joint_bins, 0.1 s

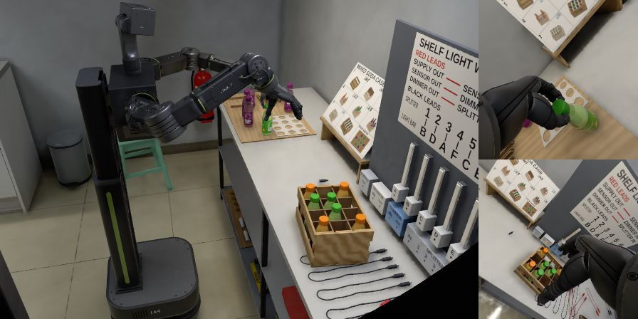R joints 154 71 -127 89 98 -78 14, 499 -443 1252, 0 0 -100, 100 -1 0, 81, tips 13 -10 103, 18 89 104, 3 90 105, -11 90 102, -24 88 86. L joints 88 44 -98 75 74 -47 29, 667 251 964, 0 0 -100, -98 18 0, 24, tips 13 -21 105, 20 -56 105, 5 -57 105, -8 -34 53, -17 -33 48. Torso joints 742. Base. Camera 113 -1541 1806, 19 83 -52, 97 -23 -1

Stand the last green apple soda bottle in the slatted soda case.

128 128 128 128 128 128 128 255 128 128 128 128 128 128 128 128 128 128 128 128 128 128 128 128 128 128 128 128 128 128 28 128 128 128 128 128 128 128 128 128 128 128 128 128 128 127 128 128 128 128
